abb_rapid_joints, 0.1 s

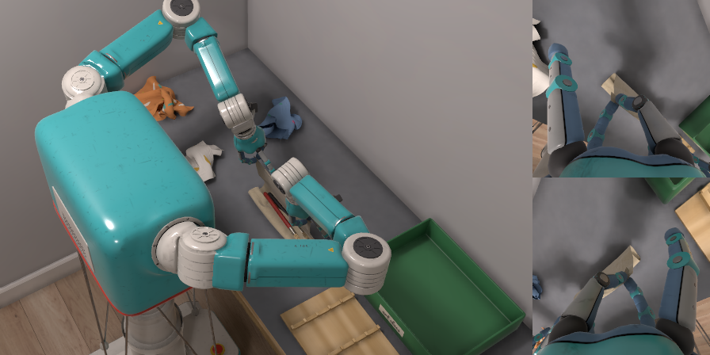R joints 75 53 -77 128 -117 83 92, 405 -160 143, 32 2 -95, -95 -1 -32, 0, tips 0 2 120, 75 0 122, 0 14 121, -76 0 122. L joints 98 39 -96 119 -109 70 105, 410 79 147, 32 -1 -95, 95 0 32, 0, tips 0 -2 121, 85 0 117, 0 -14 121, -75 0 122. Torso joints 430. Base. Camera -270 -937 1484, 37 53 -76, 83 -55 2
T_ROB_R: MoveAbsJ [75.5,53.1,-77.1,127.9,-117.4,82.7,91.7], vmax, fine, tool0;
T_ROB_R: g_MoveTo 0.0;
T_ROB_R: Set_thumb [0.0,2.1,120.3];
T_ROB_R: Set_index [75.5,0.0,121.6];
T_ROB_R: Set_middle [0.0,14.2,120.5];
T_ROB_R: Set_ring [-75.8,0.0,121.9];
T_ROB_L: MoveAbsJ [98.1,38.8,-96.4,118.6,-108.9,69.6,105.2], vmax, fine, tool0;
T_ROB_L: g_MoveTo 0.0;
T_ROB_L: Set_thumb [0.0,-2.0,121.0];
T_ROB_L: Set_index [85.2,0.0,117.4];
T_ROB_L: Set_middle [0.0,-14.5,121.0];
T_ROB_L: Set_ring [-75.4,0.0,121.9];
Set_torso [430.5];
Set_base [0.0,0.0,0.0];

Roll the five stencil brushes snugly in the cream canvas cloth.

T_ROB_R: MoveAbsJ [75.9,53.4,-76.6,127.8,-116.6,82.9,91.3], vmax, fine, tool0;
T_ROB_R: Set_thumb [0.0,14.0,111.5];
T_ROB_R: Set_index [75.2,0.0,121.3];
T_ROB_R: Set_middle [0.0,-4.1,110.3];
T_ROB_R: Set_ring [-76.3,0.0,121.3];
T_ROB_L: MoveAbsJ [98.6,39.1,-95.9,118.9,-108.2,69.9,105.0], vmax, fine, tool0;
T_ROB_L: Set_thumb [0.0,-15.2,111.3];
T_ROB_L: Set_index [85.0,0.0,117.8];
T_ROB_L: Set_middle [0.0,5.7,108.9];
T_ROB_L: Set_ring [-75.7,0.0,121.5];
Set_base [0.2,0.0,0.0];
